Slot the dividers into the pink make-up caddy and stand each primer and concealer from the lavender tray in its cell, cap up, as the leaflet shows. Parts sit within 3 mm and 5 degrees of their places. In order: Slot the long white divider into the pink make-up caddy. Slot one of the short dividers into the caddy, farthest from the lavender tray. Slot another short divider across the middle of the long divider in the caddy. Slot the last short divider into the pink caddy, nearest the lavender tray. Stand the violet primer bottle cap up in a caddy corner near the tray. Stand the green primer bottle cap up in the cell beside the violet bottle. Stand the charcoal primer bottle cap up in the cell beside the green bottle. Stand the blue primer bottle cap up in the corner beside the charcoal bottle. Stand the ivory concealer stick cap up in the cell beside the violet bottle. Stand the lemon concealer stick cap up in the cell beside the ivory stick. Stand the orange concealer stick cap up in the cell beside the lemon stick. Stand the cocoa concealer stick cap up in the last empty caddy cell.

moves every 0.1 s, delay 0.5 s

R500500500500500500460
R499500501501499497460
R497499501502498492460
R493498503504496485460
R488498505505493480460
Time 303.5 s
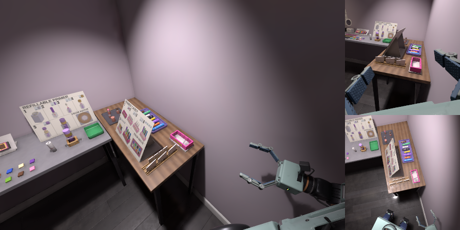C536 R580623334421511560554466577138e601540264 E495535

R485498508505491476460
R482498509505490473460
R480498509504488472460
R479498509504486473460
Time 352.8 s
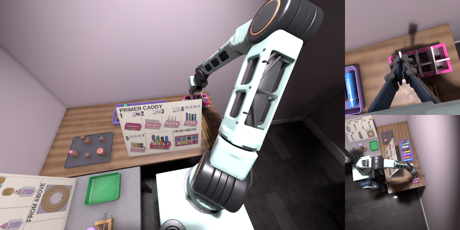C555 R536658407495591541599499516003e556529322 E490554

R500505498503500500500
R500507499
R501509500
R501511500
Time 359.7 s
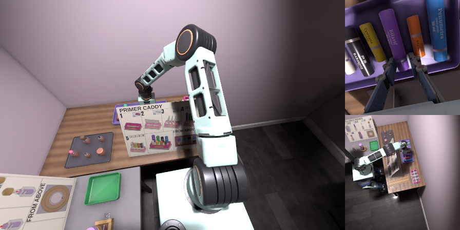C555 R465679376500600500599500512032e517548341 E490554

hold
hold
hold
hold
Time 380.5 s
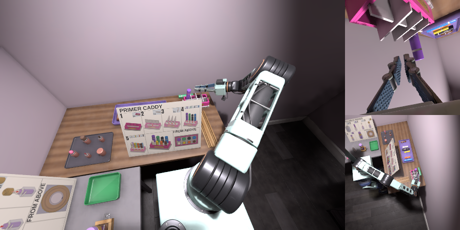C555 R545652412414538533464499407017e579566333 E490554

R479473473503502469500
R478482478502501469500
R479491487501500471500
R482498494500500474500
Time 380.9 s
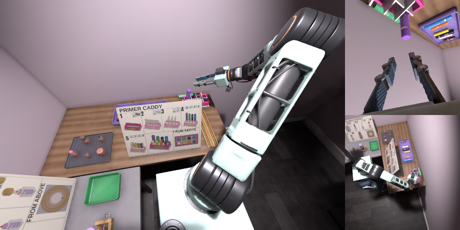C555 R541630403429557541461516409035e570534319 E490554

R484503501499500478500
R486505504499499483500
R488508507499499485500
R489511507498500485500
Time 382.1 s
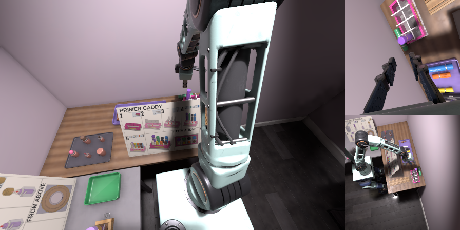C555 R520628398511590541496542409035e517509299 E490554

R497546515496500488500
R500540510497501492500
R502531505498500496500
R503522502499500498500
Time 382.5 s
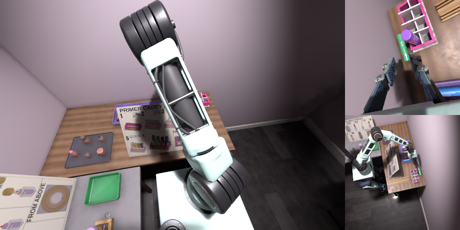C555 R514648412544584533510532406035e489532318 E490554

R502511501
R500504500
hold
hold
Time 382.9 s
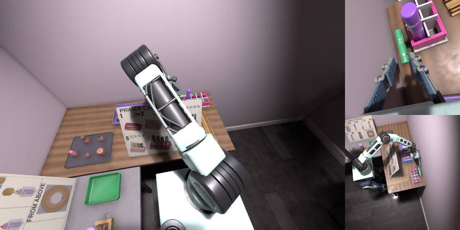C555 R512666418558577528514524404035e479557329 E490554

R504505504
R508510508501500501500
R508516507
R505517503
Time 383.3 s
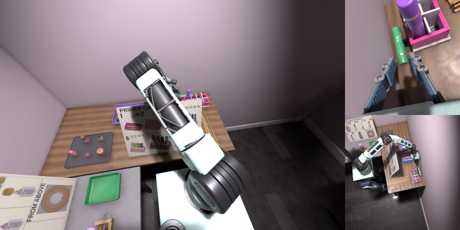C555 R513670419559576527514524404035e478563331 E490554

R502511501
hold
hold
hold
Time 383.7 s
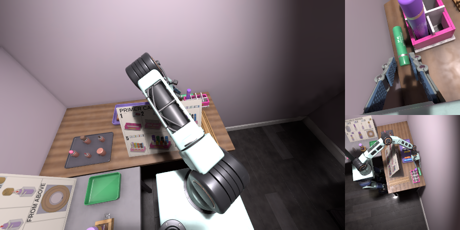C555 R515673421558577528514525404035e479564333 E490554

R500500500500500500465
hold
hold
R500500500
hold
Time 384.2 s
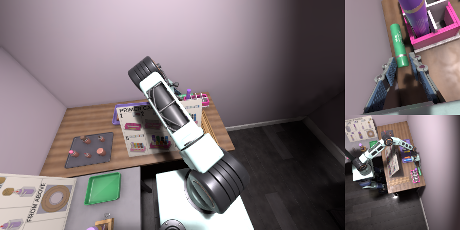C555 R516677421558577528514525404035e480568334 E490554

hold
hold
hold
R500489500
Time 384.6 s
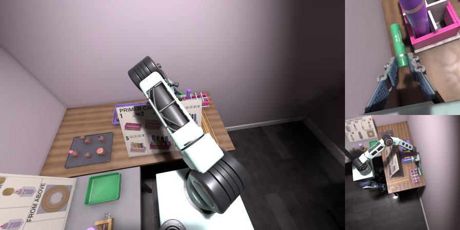C555 R516677421558577528514525404027e480568334 E490554

R500476500
R500461500501500503500
R502451499503500506500
R507443498505501512500
R511441495507502517500
R516442493508504523500
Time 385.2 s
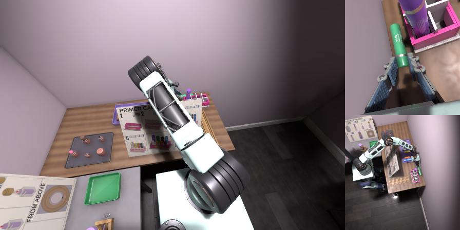C555 R516676421558577528514525404027e480567334 E490554

R519446491508505528500e564439472
R520454491507504529500
R519463492505504528500
R518471493504504526500
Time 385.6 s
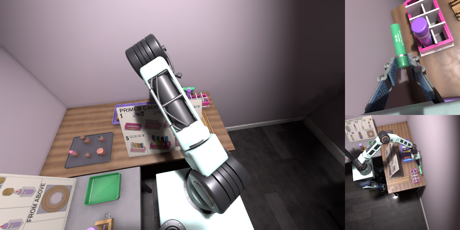C555 R517655421550581532511531406027e486547328 E490554

R517479494502504524500e555488484
R516485494501503523500e550495488
R516488494501503524500e551500491
R519493493499503527500e555507495
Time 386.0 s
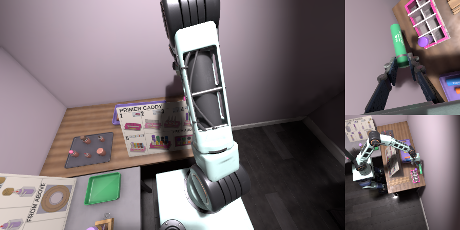C555 R524633416518589541491543410027e511520316 E490554

R520499492498503531500e558515499
R521506493497503532500
R519512494497502530500
R515520496496501526500
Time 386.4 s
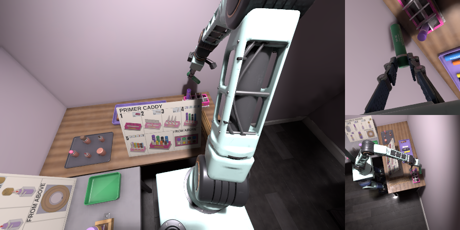C555 R532623413488589545470540413027e537514308 E490554

R511526497496500520500
R506524498498500512500
R503519499499501506500
R501510500
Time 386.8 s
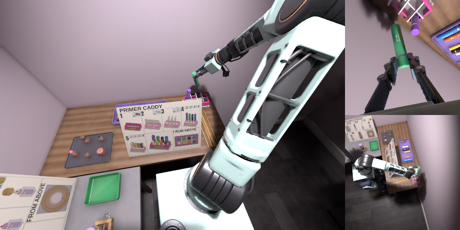C555 R540623409454577544453521414027e560519307 E490554

R500504500
hold
hold
R498507498500499500500
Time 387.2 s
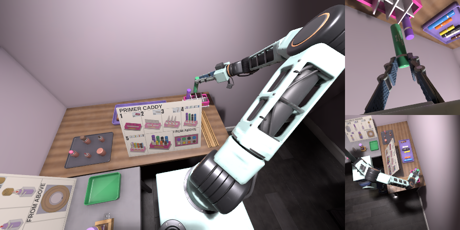C555 R544632407433562541449501414027e577533312 E490554

R497515495
R497521496
R499522499
R500524500
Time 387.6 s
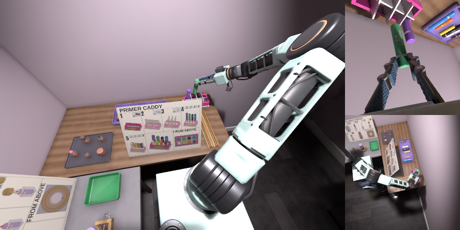C555 R545635407432561541448500414027e579536313 E490554

R500524500499500500500
R501524500
R501524500500500500500
R500516500
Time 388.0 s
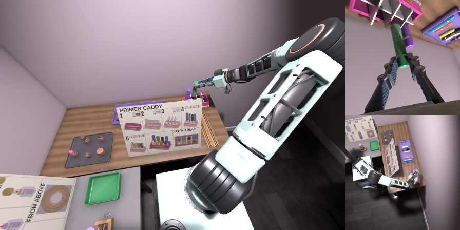C555 R544641406432561540449500414027e580538314 E490554

R500507500
R500502500
hold
hold
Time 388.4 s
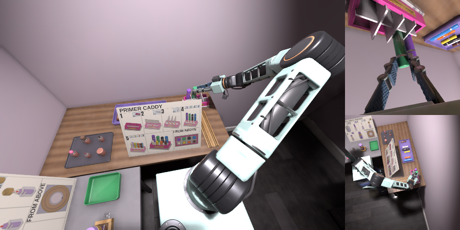C555 R544651406432561540450499414027e584546318 E490554

R500501500500500500510
hold
hold
hold
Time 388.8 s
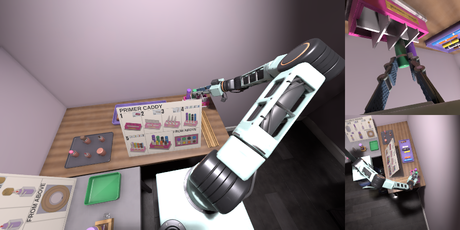C555 R543656406432561540450500414027e585549319 E490554

hold
hold
R505490497
R508479494499500500500
R503467492495502498500
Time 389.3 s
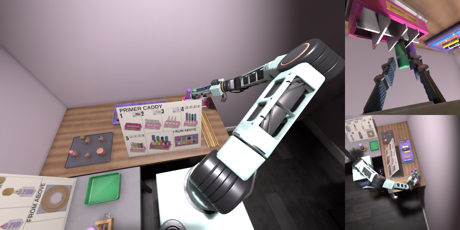C555 R543656406431561540450499414037e585549319 E490554

R491461491491504496500
R471462491487506495500
R455468492483507494500
R447478493482508493500
R446486494484508492500
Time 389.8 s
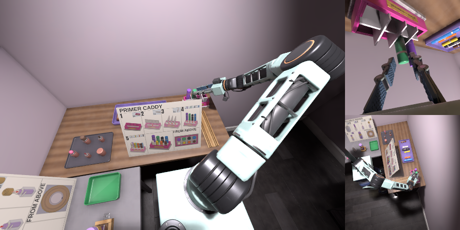C555 R545652405432561540449499414037e584546317 E490554

R447492495486509493500
R448496495486509493500
R450500495487509493500
R450502496488509493500
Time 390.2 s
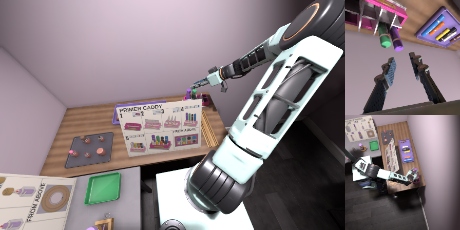C555 R535636401440573533441488420037e567527313 E490554

R451505496489509492500
R450508496489509492500
R448511496489510492500
R447515496489511491500
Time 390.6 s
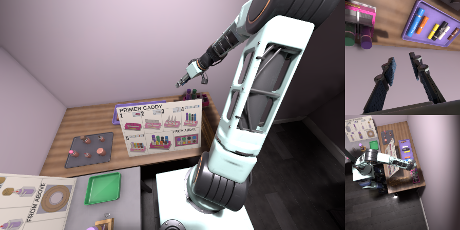C555 R512632399453585523429478433037e545518314 E490554

R445519495489511490500
R443523495490512490500
R445527496491512490500
R447531496491512490500
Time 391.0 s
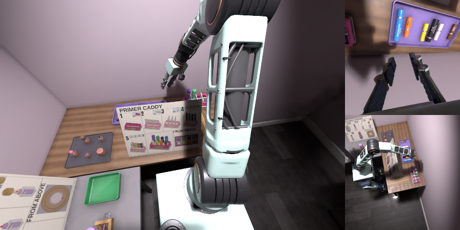C555 R490633397466593513418477447037e526519317 E490554

R453535496492511490500
R461536497494509491500
R471535498496507493500
R481532498497506495500
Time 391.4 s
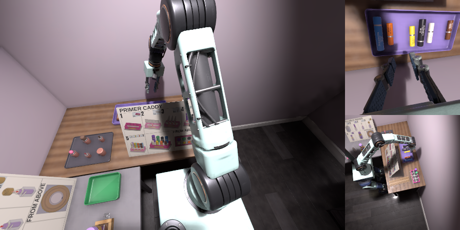C555 R467641396481598501408483466037e505529323 E490554

R491525499
R496518500500502499500
R499509500500501500500
hold
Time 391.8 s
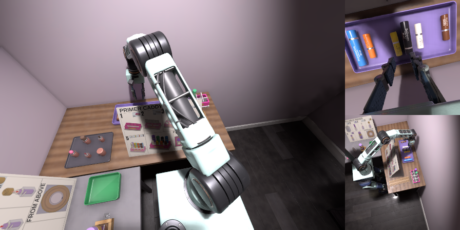C555 R446656395497600491402495483037e485551330 E490554

hold
hold
hold
R508503493500498500463
